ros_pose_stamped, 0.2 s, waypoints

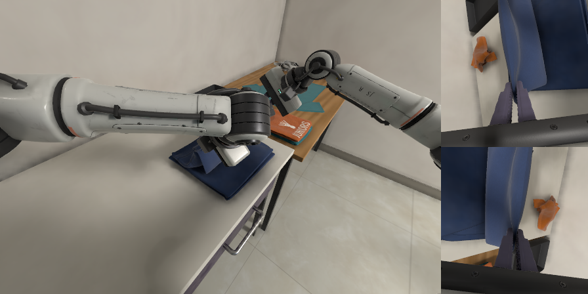R 649 -245 976, 52 44 -73, 60 41 68, 8. L 524 -70 978, 69 15 -71, -60 -42 -68, 10. Base. Head -14 41. Camera 151 -21 1292, 73 -19 -66, -25 -97 0
right_pose: {position: {x: 0.6488, y: -0.2447, z: 0.9760}, orientation: {x: 0.423, y: 0.828, z: 0.339, w: 0.144}}
right_gripper: {position: 0.0076}
left_pose: {position: {x: 0.5239, y: -0.0702, z: 0.9776}, orientation: {x: -0.794, y: 0.471, z: -0.282, w: 0.260}}
left_gripper: {position: 0.0096}
base: {forward: 0.0000, left: 0.0000, turn_left: 0.000}
head: {pan: -0.251, tilt: 0.722}

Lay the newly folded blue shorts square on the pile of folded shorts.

right_pose: {position: {x: 0.6215, y: -0.2632, z: 0.9410}, orientation: {x: 0.419, y: 0.823, z: 0.352, w: 0.150}}
right_gripper: {position: 0.0060}
left_pose: {position: {x: 0.4967, y: -0.0884, z: 0.9429}, orientation: {x: -0.804, y: 0.471, z: -0.273, w: 0.237}}
left_gripper: {position: 0.0078}
base: {forward: -0.0005, left: 0.0000, turn_left: -0.001}
head: {pan: -0.253, tilt: 0.723}
